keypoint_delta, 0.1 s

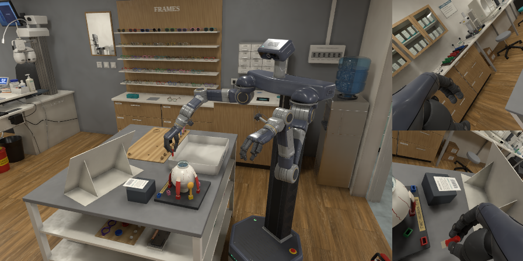R -146 669 1349, 4 100 -6, -89 1 -45, 5, tips 16 36 124, 23 55 125, 7 56 125, -10 42 59, -21 40 54. L 210 517 968, -32 92 -22, 73 39 57, 39, tips 15 -20 124, 24 -74 125, 6 -73 125, -10 -40 66, -22 -39 59. Base. Camera 1688, -1 38 93, 100 2 0

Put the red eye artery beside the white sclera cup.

R504531474494499498502499502t500504499i500497499m499497499r500500500l500500500 L500500500503502503497498498t500500500i500500500m500499500r500500500l500499500 B500500500
